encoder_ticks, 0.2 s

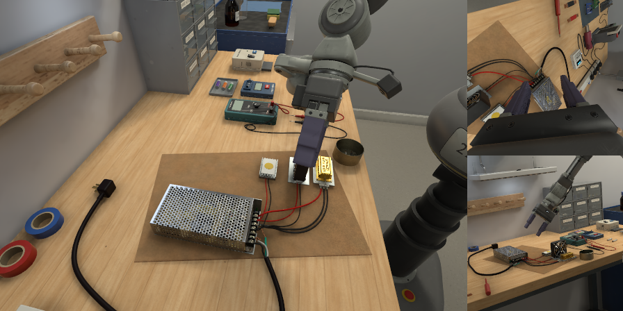R joints 56 48 36 107 41 18 -11, 572 -149 1068, 55 37 -74, 66 35 67, 60. Torso joints 266. Camera 835 38 1360, -39 -61 -69, -84 55 -1
2689,2593,2462,3262,2520,2258,1919,60,266

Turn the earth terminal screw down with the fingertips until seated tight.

2688,2590,2461,3263,2519,2263,1921,60,266
